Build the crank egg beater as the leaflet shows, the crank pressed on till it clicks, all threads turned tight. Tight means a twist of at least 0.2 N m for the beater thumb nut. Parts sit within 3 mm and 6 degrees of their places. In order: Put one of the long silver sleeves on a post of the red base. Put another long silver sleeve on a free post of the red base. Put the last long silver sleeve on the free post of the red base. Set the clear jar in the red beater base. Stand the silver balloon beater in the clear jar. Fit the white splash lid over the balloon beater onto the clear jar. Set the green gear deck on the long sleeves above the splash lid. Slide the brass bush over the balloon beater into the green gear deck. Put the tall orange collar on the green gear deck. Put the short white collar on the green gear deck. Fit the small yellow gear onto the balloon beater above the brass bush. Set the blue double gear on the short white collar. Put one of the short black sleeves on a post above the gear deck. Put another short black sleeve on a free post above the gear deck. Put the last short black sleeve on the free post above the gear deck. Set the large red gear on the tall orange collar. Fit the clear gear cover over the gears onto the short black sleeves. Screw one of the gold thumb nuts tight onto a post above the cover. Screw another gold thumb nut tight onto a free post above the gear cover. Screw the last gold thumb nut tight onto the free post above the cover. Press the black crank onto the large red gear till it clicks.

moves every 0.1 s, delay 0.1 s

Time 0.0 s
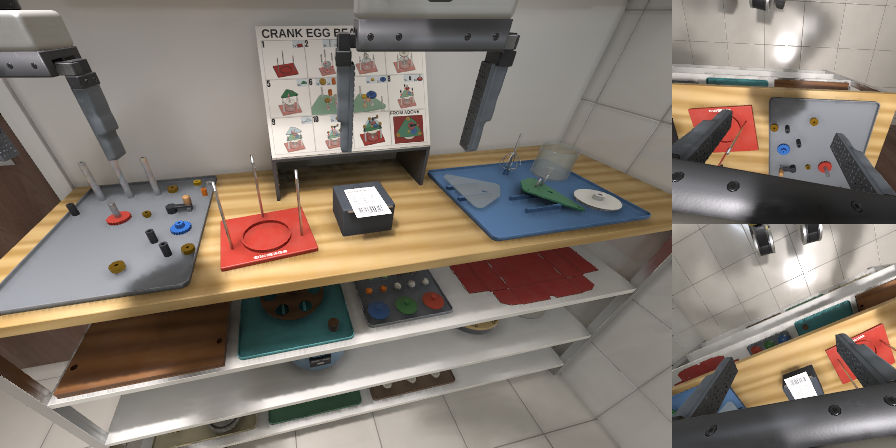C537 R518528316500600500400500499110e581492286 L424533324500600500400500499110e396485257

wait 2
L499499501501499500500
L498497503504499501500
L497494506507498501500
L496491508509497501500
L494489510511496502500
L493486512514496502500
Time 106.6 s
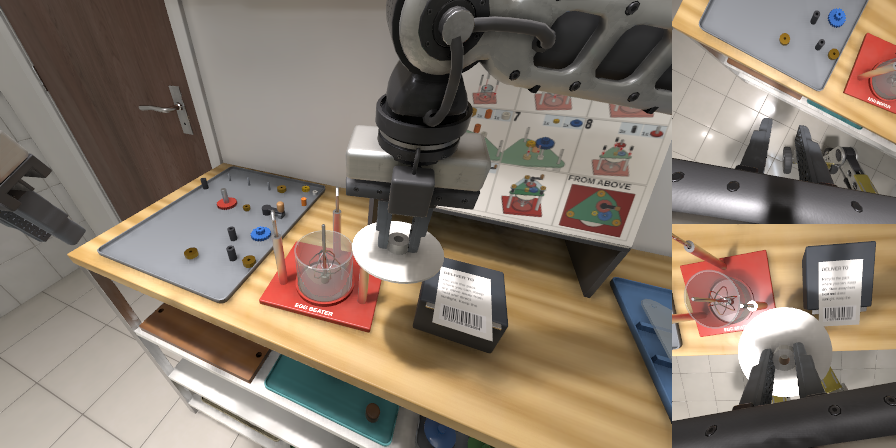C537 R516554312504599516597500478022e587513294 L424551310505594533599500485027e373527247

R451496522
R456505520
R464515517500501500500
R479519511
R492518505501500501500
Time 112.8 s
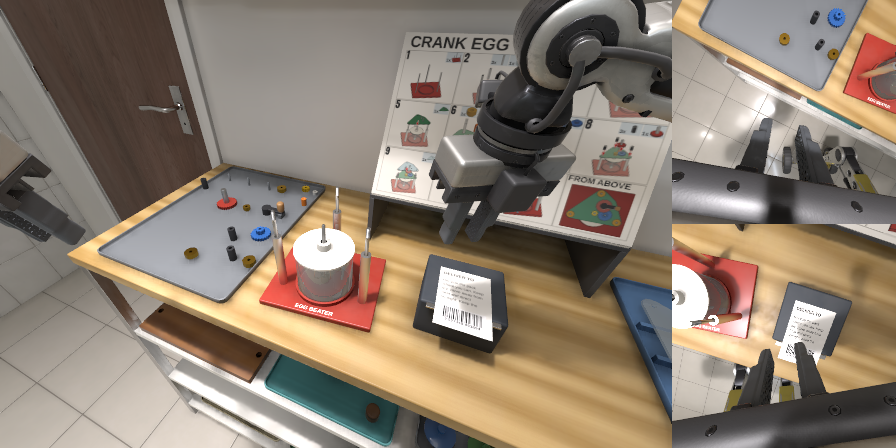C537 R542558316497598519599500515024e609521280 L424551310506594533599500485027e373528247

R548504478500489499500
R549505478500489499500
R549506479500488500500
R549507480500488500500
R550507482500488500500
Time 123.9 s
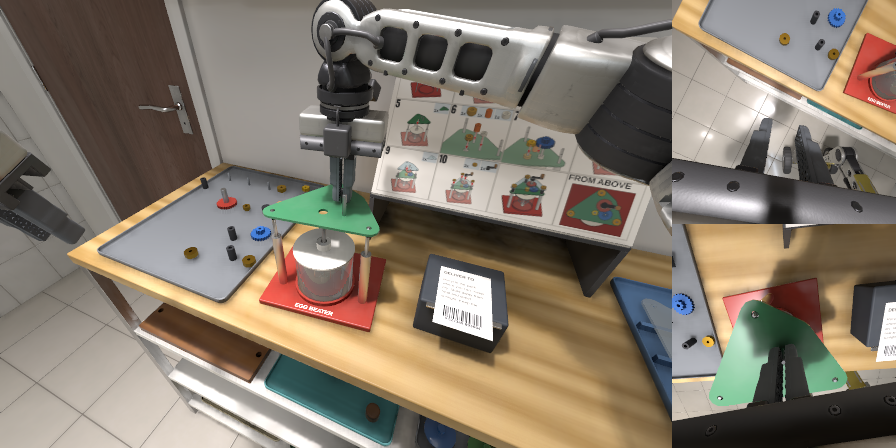C537 R503560344499600500597501474005e562515302 L424551310505594533599500485027e373527247

hold
hold
R500500499
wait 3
R500509500
R500518500
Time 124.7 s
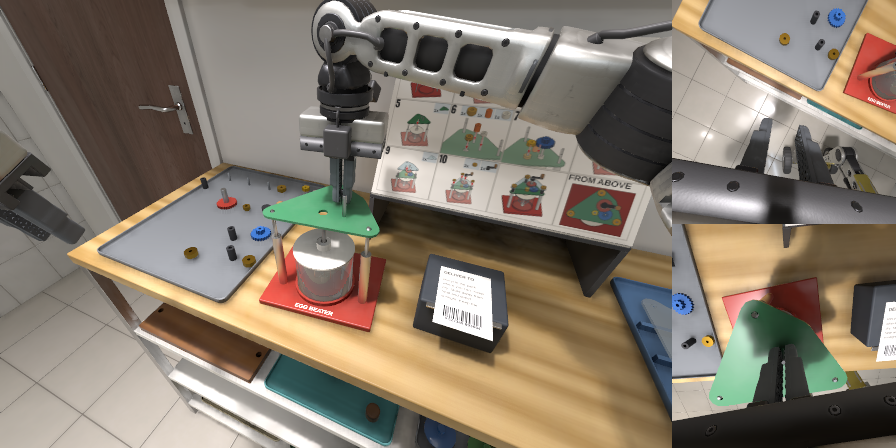C537 R503561344499600500597501474005e562515302 L424551310505594534599500485027e373527247

R500521500
R500519500
R500515500
R501511500
hold
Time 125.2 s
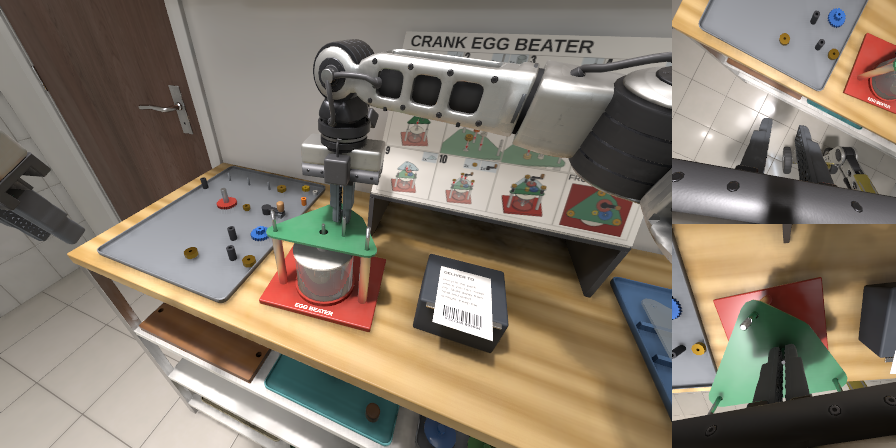C537 R503571343499600500597501474005e563520303 L424551310505594533599500485027e373527247

hold
hold
R500500499500500500513
hold
hold
hold
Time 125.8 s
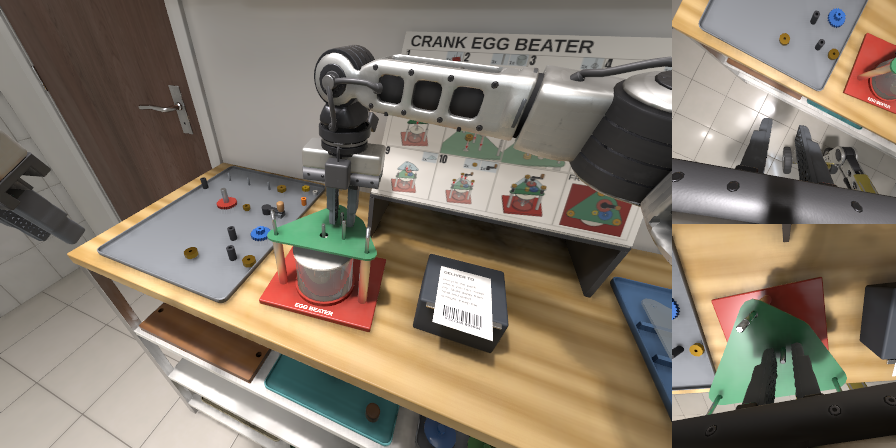C537 R503571343499600500597501474018e564521303 L424551310505594534599500485027e373527247

R500496501
R500490500
R500481500
R500473500
R500469500
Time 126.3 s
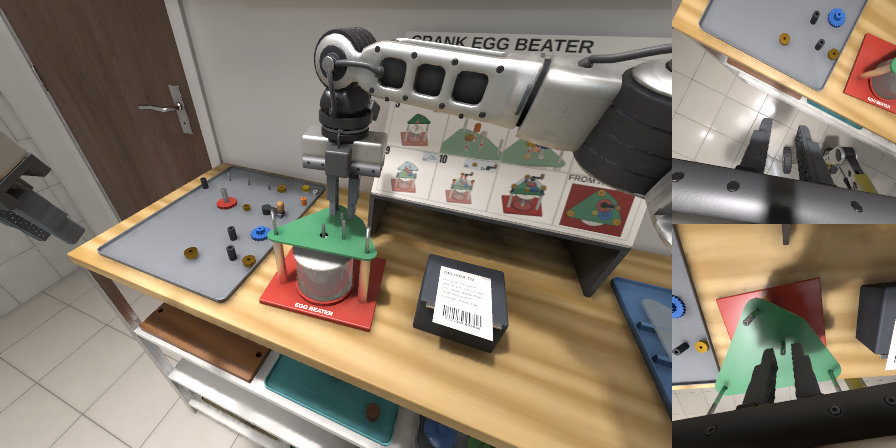C537 R504566344499600500596501474018e563519303 L424551310505594534599500485027e373527247

R500468500
R500473500
R500480500
R500488499
hold
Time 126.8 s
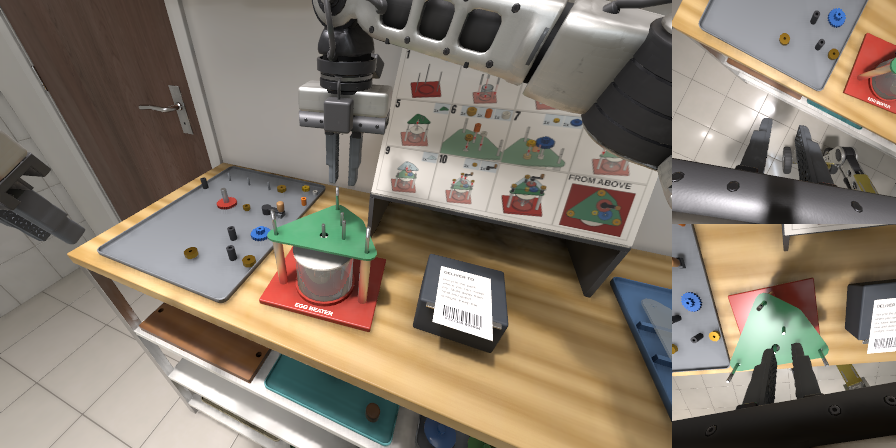C537 R503552344499600500597501474018e561512301 L424551310505594534599500485027e373527247

R500499500
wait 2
B500500499
B500500495
B500500490
B500500483
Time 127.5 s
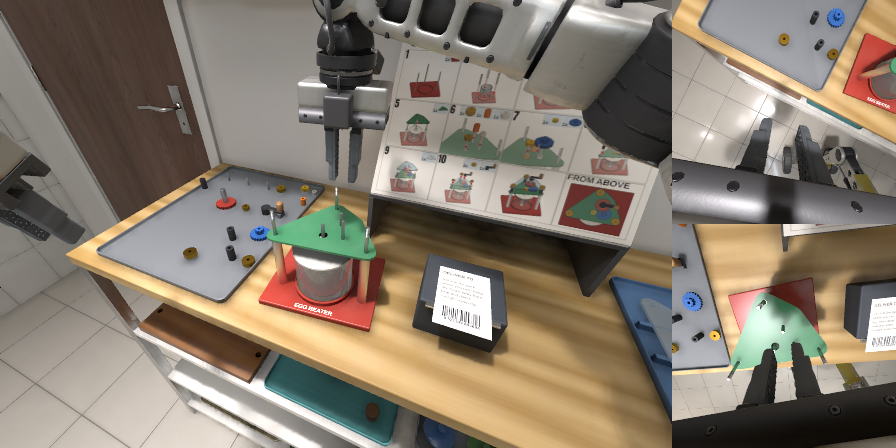C537 R503551343499600500597501474018e560511301 L424551310505594534599500485027e373527247

B500500477
R501500500 B500500471
L501500501 B500500466
B500500461
L501500500500501500500 B500500456
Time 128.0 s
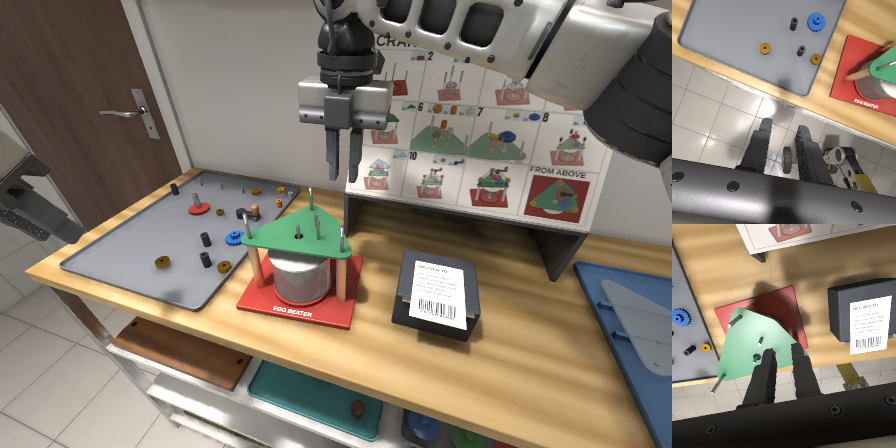C537 R504551343499600500597501474018e561511301 L424551310505594534599500485027e373527247

B500500451
L500500500 B500500446
R501500500 B500500442
B500500438
R500500500500501500500 B500500433
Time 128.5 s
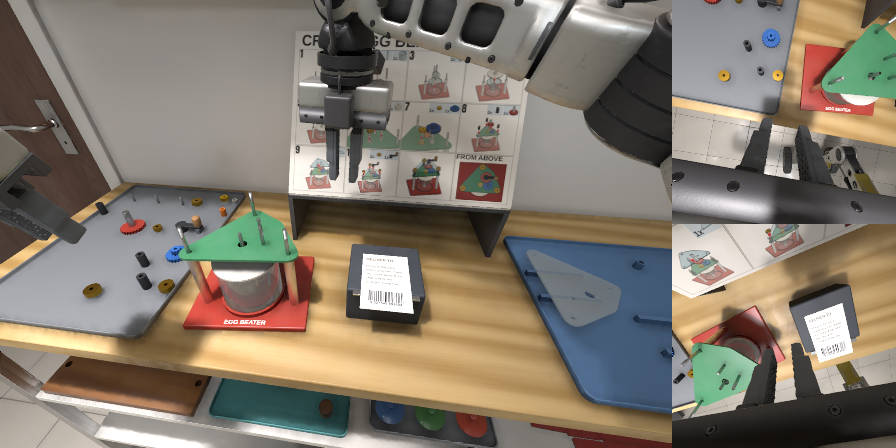C537 R504551343499600500597501474018e561511301 L424551310506594533599500484027e373527247

R500500500 B500500430
L501500500 B500500427
B500500424
B500500421
B500500419
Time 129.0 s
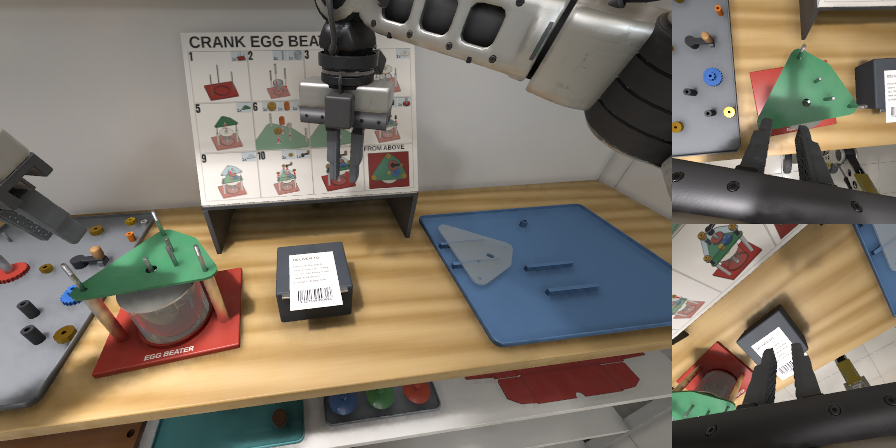C537 R504551343499600500596501473018e561511301 L425551310506594533599500484027e373527247

B500500417
B500500415
B500500414
B500500414
B500500414
